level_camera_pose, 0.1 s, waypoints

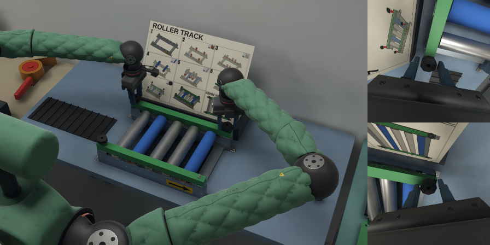R 145 1208 1235, 0 100 0, 100 0 0, 45. L -197 1207 1394, 0 100 0, -41 0 -91, 44. Base. Camera 1322, -1 69 72, 100 1 0
R536802559500600500600500500045 L451802599500600500459500409044 B500500500

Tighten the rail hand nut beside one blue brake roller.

R536802559500600500600500501005 L451802599501600499460500408004
